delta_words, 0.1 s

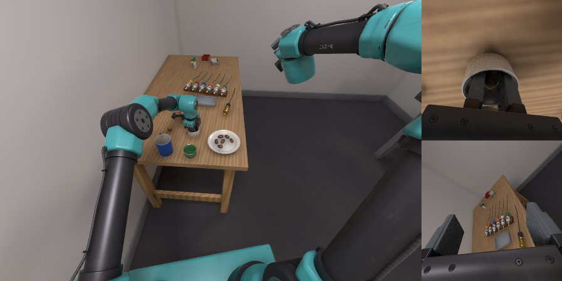R 287 249 698, 10 14 98, 75 64 -17, 94. L -100 672 711, 3 100 9, 38 -9 92, 21. Camera 701, 0 73 68, 100 0 0

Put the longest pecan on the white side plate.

R right 0 L down 7 tipaway 0 close 1
